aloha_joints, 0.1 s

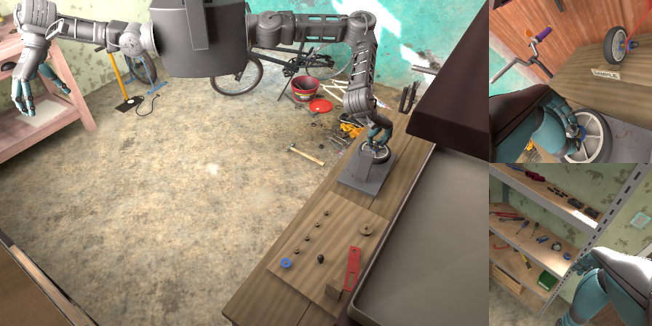R joints 2 105 28 120 87 -86 69, 454 -396 403, 9 12 -99, 85 -53 1, 96, tips 15 -12 123, 21 106 124, 4 106 125, -13 107 122. L joints 68 89 -81 109 56 -101 128, 393 587 95, 1 0 -100, 30 -95 0, 24, tips 15 -27 124, 23 -66 125, 7 -67 125, -10 -41 66. Torso joints 462. Base. Camera 1237 128 882, -71 -1 -70, 5 100 -6
[1.191, 1.552, -1.419, 1.895, 0.979, -1.757, 2.237, 0.25, 0.015, -0.027, 0.124, 0.023, -0.066, 0.125, 0.007, -0.067, 0.125, -0.010, -0.041, 0.066, 0.039, 1.829, 0.492, 2.096, 1.512, -1.501, 1.208, 1.00, 0.015, -0.012, 0.123, 0.021, 0.106, 0.124, 0.004, 0.106, 0.125, -0.013, 0.107, 0.122, 0.462, 0.000, 0.000, 0.000]

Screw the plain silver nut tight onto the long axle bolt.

[1.190, 1.532, -1.413, 1.867, 1.009, -1.792, 2.289, 0.26, 0.015, -0.027, 0.124, 0.023, -0.066, 0.125, 0.006, -0.067, 0.125, -0.010, -0.041, 0.065, 0.039, 1.827, 0.492, 2.097, 1.512, -1.502, 1.208, 1.00, 0.015, -0.012, 0.123, 0.021, 0.106, 0.124, 0.004, 0.106, 0.125, -0.013, 0.107, 0.122, 0.462, 0.000, 0.000, 0.000]
